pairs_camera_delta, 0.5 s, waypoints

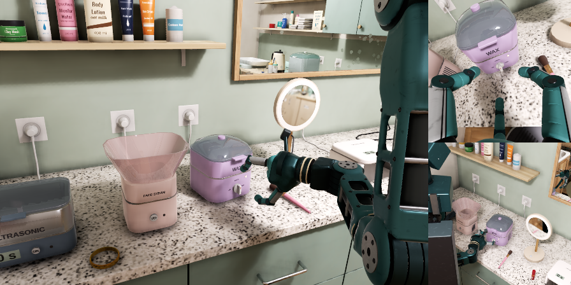R 119 99 852, -45 28 85, 76 61 20, 79, tips 0 -49 153, 41 24 153, -41 24 153. Camera 1362, 2 -94 -35

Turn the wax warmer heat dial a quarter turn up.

position x=+8 y=-11 z=-16 rotation rx=-1.2 ry=+1.0 rz=-4.1 grip=+65 thumb thumb_x=+0 thumb_y=-33 thumb_z=+0 index index_x=+30 index_y=+17 index_z=-1 middle middle_x=-30 middle_y=+17 middle_z=+0
